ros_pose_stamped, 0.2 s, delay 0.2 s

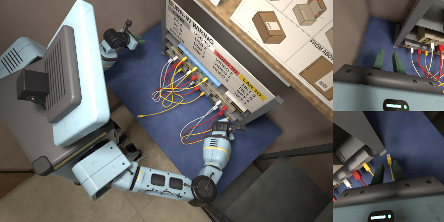R 564 -453 75, 44 -22 -87, -44 -90 0, 26. L 513 244 185, 72 0 -70, 0 -100 -1, 24. Base. Camera 161 -379 1166, 19 21 -96, 76 -65 0
right_pose: {position: {x: 0.5642, y: -0.4529, z: 0.0755}, orientation: {x: 0.942, y: -0.218, z: 0.249, w: 0.060}}
right_gripper: {position: 0.0258}
left_pose: {position: {x: 0.5126, y: 0.2438, z: 0.1849}, orientation: {x: -0.921, y: 0.003, z: -0.389, w: 0.002}}
left_gripper: {position: 0.0238}
base: {forward: 0.0000, left: 0.0000, turn_left: 0.000}

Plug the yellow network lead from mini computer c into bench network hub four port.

right_pose: {position: {x: 0.5725, y: -0.4648, z: 0.0445}, orientation: {x: 0.937, y: -0.233, z: 0.250, w: 0.065}}
left_pose: {position: {x: 0.5128, y: 0.2438, z: 0.1849}, orientation: {x: -0.921, y: 0.003, z: -0.389, w: 0.001}}
base: {forward: 0.0001, left: 0.0000, turn_left: 0.000}
